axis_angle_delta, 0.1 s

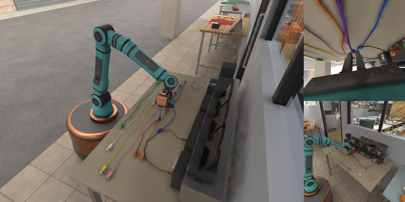R 657 -367 49, -12 -72 -69, 99 -16 0, 12. Camera 773 -1183 783, -17 79 -60, 98 22 1

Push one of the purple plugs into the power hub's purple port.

position: 1.0 0.3 2.1; rotation: 0.00 0.00 1.00 11.0; gripper: 0.0
